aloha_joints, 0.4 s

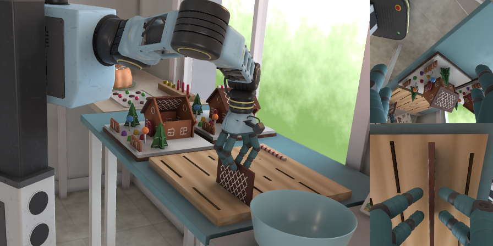R joints 64 126 -87 138 -94 67 43, 226 -442 927, 0 0 -100, -87 50 0, 19, tips 19 -18 131, 19 18 131, -19 18 131, -19 -18 131. L joints 114 95 -106 121 -68 80 39, 383 308 1045, 11 -43 -90, 97 23 1, 112, tips 19 66 131, 19 -66 131, -19 -66 131, -19 66 131. Torso joints 720. Base. Camera -783 -903 1352, 82 50 -29, 54 -84 6
[1.982, 1.657, -1.849, 2.112, -1.185, 1.401, 0.684, 1.00, 0.019, 0.066, 0.131, 0.019, -0.066, 0.131, -0.019, -0.066, 0.131, -0.019, 0.066, 0.131, 1.111, 2.197, -1.514, 2.402, -1.632, 1.161, 0.750, 0.17, 0.019, -0.018, 0.131, 0.019, 0.018, 0.131, -0.019, 0.018, 0.131, -0.019, -0.018, 0.131, 0.720, 0.000, 0.000, 0.000]

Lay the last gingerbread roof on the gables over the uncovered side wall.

[1.981, 1.657, -1.850, 2.112, -1.185, 1.401, 0.685, 1.00, 0.019, 0.066, 0.131, 0.019, -0.066, 0.131, -0.019, -0.066, 0.131, -0.019, 0.066, 0.131, 1.110, 2.198, -1.515, 2.402, -1.634, 1.159, 0.751, 0.10, 0.019, -0.014, 0.131, 0.019, 0.014, 0.131, -0.019, 0.013, 0.131, -0.019, -0.014, 0.131, 0.720, 0.000, 0.000, 0.000]
